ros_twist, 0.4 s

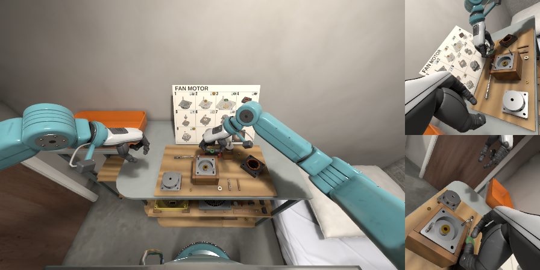R 475 -39 120, 0 0 -100, 14 99 0, 6, tips 18 31 107, 19 61 108, 7 44 64. L 398 207 202, 0 0 -100, -77 64 0, 12, tips 15 -27 125, 15 -66 126, 6 -43 74. Base. Head 0 47. Camera 143 0 575, 68 0 -73, 0 -100 0

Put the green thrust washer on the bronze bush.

right_twist: {linear: {x: -0.090, y: 0.056, z: -0.069}, angular: {x: 0.01, y: -0.01, z: -0.03}}
right_gripper: {position: 0.000}
right_thumb: {thumb_x: 0.000, thumb_y: 0.000, thumb_z: 0.000}
right_index: {index_x: 0.000, index_y: 0.000, index_z: 0.000}
right_middle: {middle_x: 0.000, middle_y: 0.000, middle_z: 0.000}
left_twist: {linear: {x: 0.000, y: 0.000, z: 0.000}, angular: {x: 0.00, y: 0.00, z: 0.00}}
left_gripper: {position: 0.013}
left_thumb: {thumb_x: 0.000, thumb_y: 0.000, thumb_z: 0.000}
left_index: {index_x: 0.000, index_y: 0.000, index_z: 0.000}
left_middle: {middle_x: 0.000, middle_y: 0.000, middle_z: 0.000}
cmd_vel: {linear: {x: 0.000, y: 0.000}, angular: {z: 0.000}}
head: {pan: 0.00, tilt: 0.00}
